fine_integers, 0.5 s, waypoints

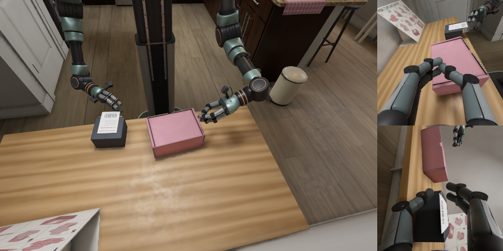R 263 -228 861, 74 67 -9, 17 -5 98, 24, tips 0 -21 145, 12 20 146, -12 20 146. L 452 103 946, 5 -91 -41, -96 7 -27, 0, tips 0 5 144, 12 -3 146, -12 -4 146. Base. Camera 868 -95 1506, -56 19 -81, 24 97 6
26338,-22751,86059,9705,17952,17487,2384,0,-2128,14533,1152,1957,14626,-1152,1974,14630,45215,10254,94554,13567,-17516,11768,0,0,517,14375,1151,-339,14618,-1152,-389,14586,0,0,0

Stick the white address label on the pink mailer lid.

24437,-25696,85569,8529,16457,16455,2428,0,-2194,14496,1152,1961,14596,-1151,2009,14640,44638,8263,94607,15191,-14182,10686,0,0,448,14409,1152,-298,14613,-1151,-431,14581,1,10,-2
